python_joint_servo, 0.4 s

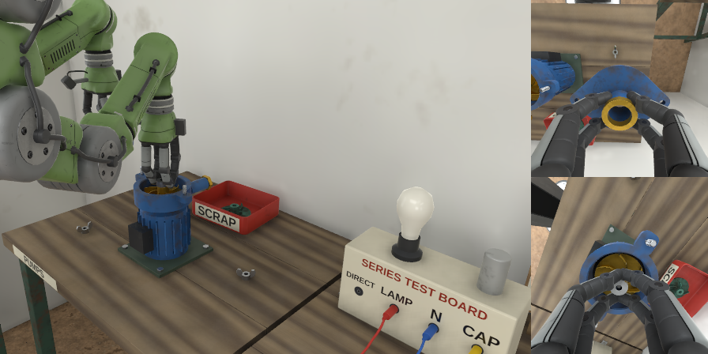R joints -29 -11 59 66 115 153 113, 445 -1 174, 0 0 -100, 86 51 0, 0, tips 20 -1 143, 18 6 148, -18 2 145, -18 -5 147. L joints 4 -27 90 53 66 -154 -31, 464 219 230, 1 -2 -100, 5 100 -1, 18, tips 20 17 146, 18 -18 146, -18 -16 146, -18 17 145. Torso joints 813. Base. Camera -141 -732 576, 73 57 -39, 63 -78 4
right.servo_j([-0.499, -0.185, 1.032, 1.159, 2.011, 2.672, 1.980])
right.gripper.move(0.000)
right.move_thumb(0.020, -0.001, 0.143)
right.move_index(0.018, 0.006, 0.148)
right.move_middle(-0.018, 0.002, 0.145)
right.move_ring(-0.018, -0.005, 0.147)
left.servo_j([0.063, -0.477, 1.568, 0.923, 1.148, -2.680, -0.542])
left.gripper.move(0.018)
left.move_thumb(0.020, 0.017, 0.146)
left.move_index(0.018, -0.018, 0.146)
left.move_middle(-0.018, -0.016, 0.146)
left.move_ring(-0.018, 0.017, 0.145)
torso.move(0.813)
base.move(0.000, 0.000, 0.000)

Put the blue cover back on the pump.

right.servo_j([-0.499, -0.169, 0.986, 1.202, 1.989, 2.702, 2.333])
right.gripper.move(0.011)
right.move_thumb(0.018, -0.016, 0.146)
right.move_index(0.018, 0.016, 0.146)
right.move_middle(-0.018, 0.016, 0.146)
right.move_ring(-0.018, -0.016, 0.146)
left.servo_j([0.063, -0.484, 1.575, 0.924, 1.151, -2.684, -0.540])
left.gripper.move(0.004)
left.move_thumb(0.017, -0.019, 0.124)
left.move_index(0.021, 0.032, 0.109)
left.move_middle(-0.015, 0.032, 0.110)
left.move_ring(-0.015, -0.030, 0.109)
torso.move(0.816)
